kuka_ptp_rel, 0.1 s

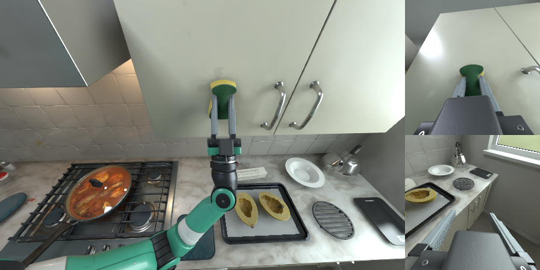R joints 0 13 98 0 -54 0, 535 -200 1112, 84 0 -54, 0 -100 0, 80. L joints -4 33 100 58 41 -105, 470 300 1567, 35 53 77, 84 -54 -1, 30. Torso joints 562. Base. Head 55 41. Camera 248 69 1727, 43 62 -66, 82 -57 0

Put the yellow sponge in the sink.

L: PTP_REL {A1 -0.01, A2 -1.06, A3 -1.12, A4 -1.79, A5 1.30, A6 2.50}
L: GRIP(27.2)
